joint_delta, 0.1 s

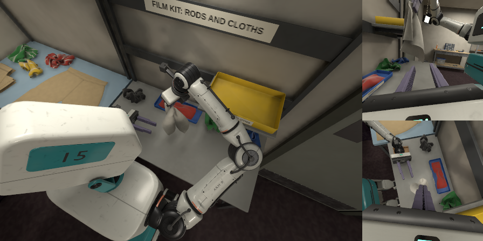R joints 113 27 -72 90 112 -95 5, 443 -32 375, 15 35 -93, 92 -39 0, 3. L joints 63 68 -95 112 5 43 -111, 378 72 161, 7 -100 -1, -97 -7 25, 49. Torso joints 327. Base. Camera 77 -259 973, 44 22 -87, 43 -90 -1

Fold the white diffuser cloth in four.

R500500500500500500500502 L443489535538548431413497 B500500500
